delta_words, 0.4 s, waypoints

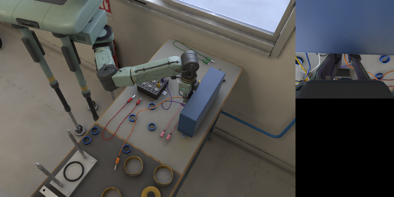R 161 966 672, 4 100 -3, -52 0 -85, 12. Base. Camera 1963, -2 82 57, 100 3 0

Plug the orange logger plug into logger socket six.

R left 1 up 1 cw 1 open 15 B500500500
